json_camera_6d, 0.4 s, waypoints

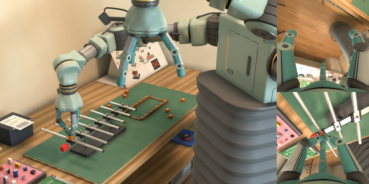R -237 136 1620, 0 92 40, 100 2 -4, 0, tips 0 -8 147, 7 3 147, -6 3 148. L 13 -50 1041, -1 92 40, -38 -37 85, 142, tips 0 82 147, 71 -41 147, -71 -41 147. Base. Camera 906, 1 -92 -40
{"right": {"position": [-0.237, 0.136, 1.620], "rotation": [0.040, -0.401, 0.915, 0.999, 0.018, -0.036], "gripper": 0.000, "thumb": [0.000, -0.008, 0.147], "index": [0.007, 0.003, 0.147], "middle": [-0.006, 0.003, 0.148]}, "left": {"position": [0.013, -0.050, 1.041], "rotation": [-0.925, 0.147, -0.351, -0.380, -0.374, 0.846], "gripper": 0.142, "thumb": [0.000, 0.082, 0.147], "index": [0.071, -0.041, 0.147], "middle": [-0.071, -0.041, 0.147]}, "base": [0.000, 0.000, 0.000]}

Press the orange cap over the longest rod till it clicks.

{"right": {"position": [-0.237, 0.148, 1.625], "rotation": [0.041, -0.401, 0.915, 0.999, 0.018, -0.036], "gripper": 0.000, "thumb": [0.000, -0.003, 0.144], "index": [0.001, 0.000, 0.144], "middle": [0.000, -0.001, 0.144]}, "left": {"position": [0.014, -0.050, 1.041], "rotation": [-0.925, 0.146, -0.352, -0.381, -0.374, 0.846], "gripper": 0.142, "thumb": [0.000, 0.082, 0.147], "index": [0.071, -0.041, 0.147], "middle": [-0.071, -0.041, 0.147]}, "base": [0.000, 0.000, 0.000]}
